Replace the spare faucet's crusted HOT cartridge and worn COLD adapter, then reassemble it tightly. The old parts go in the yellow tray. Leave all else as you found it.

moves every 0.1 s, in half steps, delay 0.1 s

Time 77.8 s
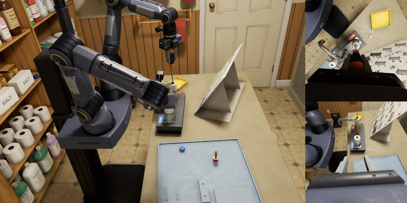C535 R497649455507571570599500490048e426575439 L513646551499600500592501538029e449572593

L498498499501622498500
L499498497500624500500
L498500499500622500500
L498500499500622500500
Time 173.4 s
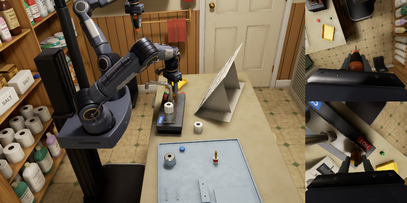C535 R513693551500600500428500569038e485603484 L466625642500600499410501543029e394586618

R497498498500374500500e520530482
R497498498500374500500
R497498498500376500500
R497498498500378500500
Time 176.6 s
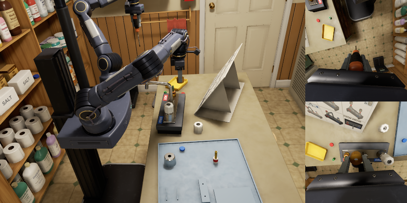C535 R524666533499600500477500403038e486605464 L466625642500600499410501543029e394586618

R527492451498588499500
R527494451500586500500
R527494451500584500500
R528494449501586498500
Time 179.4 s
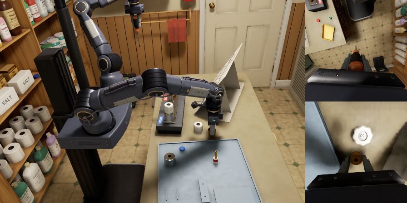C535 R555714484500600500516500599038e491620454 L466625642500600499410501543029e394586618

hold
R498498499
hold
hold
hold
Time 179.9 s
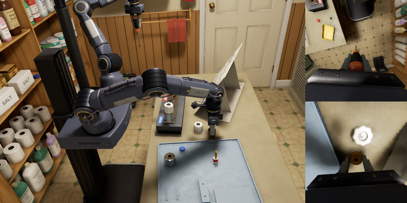C535 R555714484500600500516500599038e492620454 L466625642500600499410501543029e394586618

R498498499500500500513
hold
hold
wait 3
R498492499
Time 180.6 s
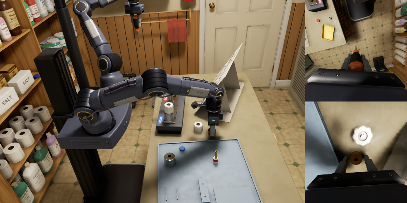C535 R555714484500600500516500599051e492620454 L466625642500600499410501543029e394586618

R497470498
R497442498
R497412501
R497394501
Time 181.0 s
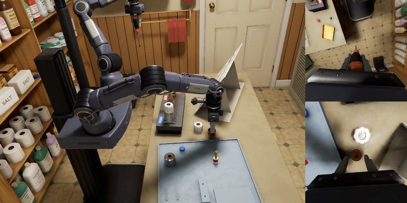C535 R554704484500600500516500599051e489614454 L466625642500600499410501543029e394586618

R497386501
R493388503
R491388506
R490390513e480468506
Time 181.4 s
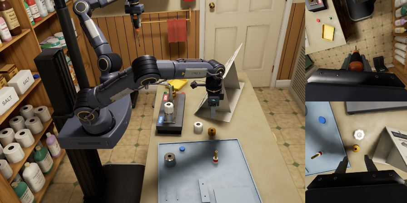C535 R554681485500600500516500599051e483604455 L466625642500600499410501543029e394586618

R486392519
R477402530
R466416552
R454438568
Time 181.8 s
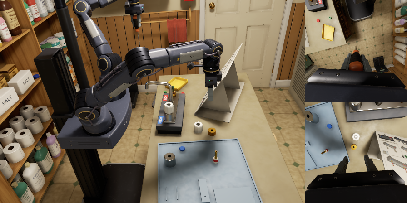C535 R549660494500600500516500599051e479597458 L466625642500600499410501543029e394586618

R446466582
R441486590
R440504592
R440512592
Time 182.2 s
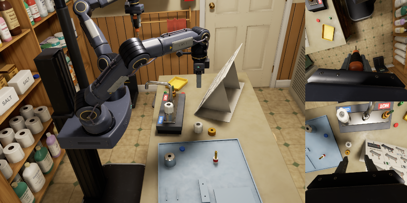C535 R538657510500600500516500599051e475592464 L466625643500600499410501543029e394586618

R440518592
R440522592
R441526590e502500536
R441530590
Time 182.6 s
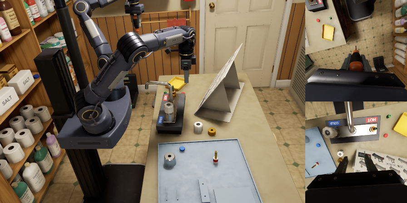C535 R527662529500600500516500599051e474590472 L466625643500600499410501543029e394586618

R443532587
R445538583
R451552573
R461562556
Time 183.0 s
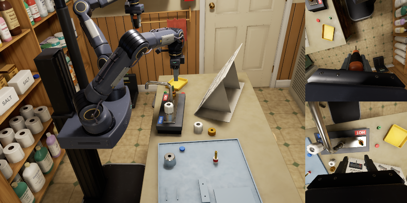C535 R516670546500600500516500599051e475591482 L466625643500600499410501543029e394586618

R476562532
R489546510
R495526501
hold
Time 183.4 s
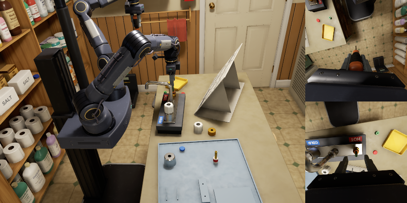C535 R513680551500600500516500599051e477594486 L466625642500600499410501543029e394586618

hold
R499516497500500500483
R499534497
R498550499
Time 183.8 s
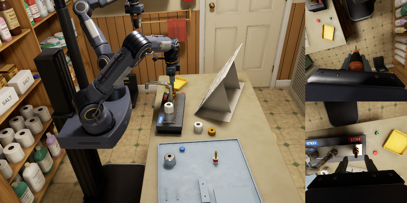C535 R513684551500600500516500599051e478595487 L466625643500600499410501543029e394586618

R497552498e519522504
R497542498
R497530498
R498514499
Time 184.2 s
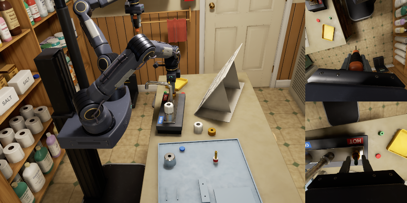C535 R513693550500600500516500599034e481599488 L466625642500600499410501543029e394586618

R498504499
hold
hold
R498498499501500498466
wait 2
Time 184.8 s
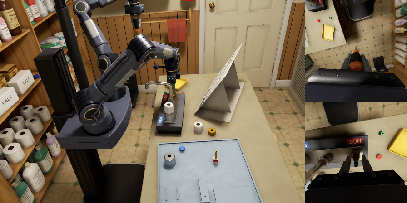C535 R513693551500600500516500599034e481599488 L466625643500600499410501543029e394586618

hold
hold
R498500496
hold
hold
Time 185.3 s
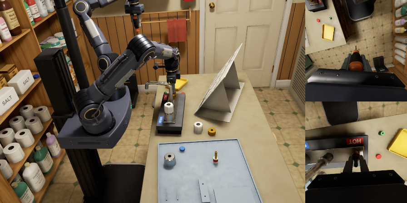C535 R513693551500600500516500599019e481599488 L466625643500600499410501543029e394586618

hold
R498474499
R498450499
R498428499
R498424496
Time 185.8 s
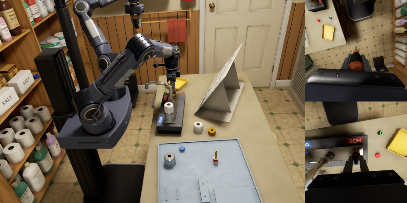C535 R513687551500600500516500599019e478596487 L466625643500600499410501543029e394586618

R498410492
R500396484
R503398460
R508410437e476472448
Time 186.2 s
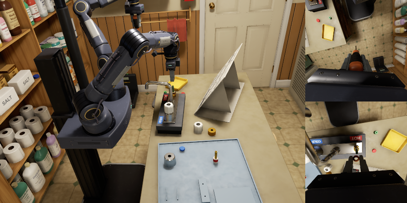C535 R513668548501600501516499599019e472589482 L466625643500600499410501543029e394586618

R511438408
R514472392
R515502383
R516524386
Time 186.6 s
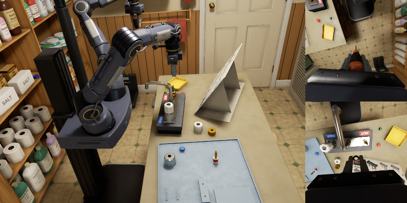C535 R516658530501600501516499599019e467585467 L466625642500600499410501543029e394586618

R515540390
R516548393
R514554396
R514562396e496514449
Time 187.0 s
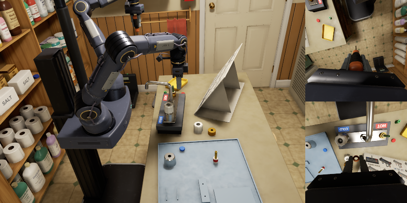C535 R520667508500600500516500599019e464585455 L466625643500600499410501543029e394586618

R512564402e501518452
R513566405
R512570407
R511574408
